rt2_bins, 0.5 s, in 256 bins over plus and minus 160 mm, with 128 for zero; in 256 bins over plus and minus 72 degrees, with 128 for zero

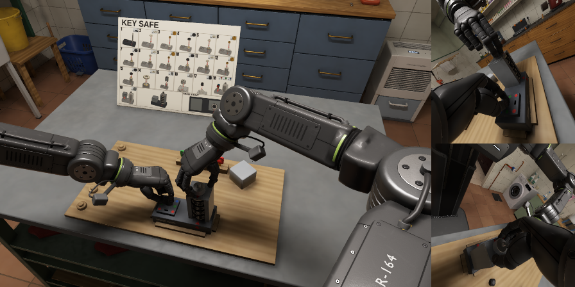R 453 -45 142, 1 0 -100, -57 82 -1, 32, tips 12 17 104, 20 62 105, 5 61 105, -8 33 55, -18 33 48. L 453 42 58, -2 -32 -95, -48 84 -27, 0, tips 13 -41 101, 16 -46 105, 5 -38 53, -9 -36 47, -18 -35 43. Base. Camera 82 -174 638, 70 18 -69, 24 -97 -1

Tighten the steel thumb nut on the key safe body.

0 127 128 128 128 128 132 156 128 128 128 128 128 128 128 128 128 128 128 128 127 129 129 128 128 128 128 128 128 255 128 128 128 128 128 128 128 128 128 128 128 128 128 128 128 128 128 128
